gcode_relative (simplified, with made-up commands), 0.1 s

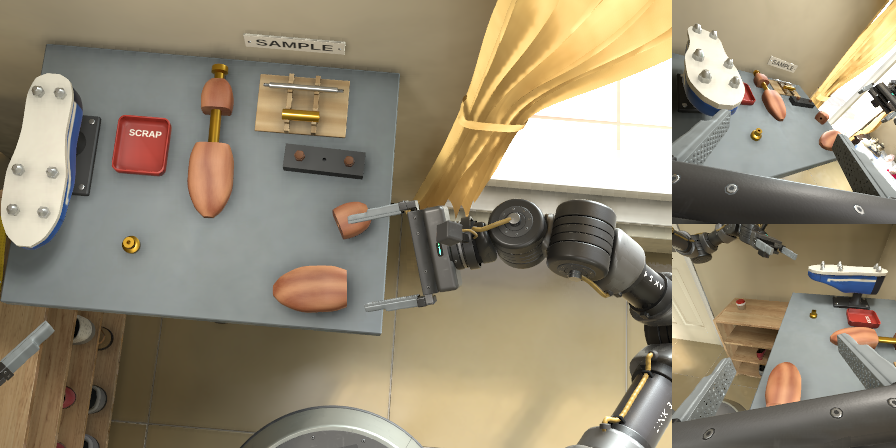R 445 -131 187, 7 94 -33, 98 0 20, 110. L 479 342 182, 59 -78 -21, -72 -62 30, 110. Base. Camera 255 -38 1286, 22 -6 -97, -20 -98 1

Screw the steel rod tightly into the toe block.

T1 G91 G1 X3.6 Y3.1 Z0.8 A1.2 B4.5 C1.8 S70.0
T2 G91 G1 X-0.2 Y-15.6 Z-7.8 A-3.4 B6.1 C0.0 S96.0
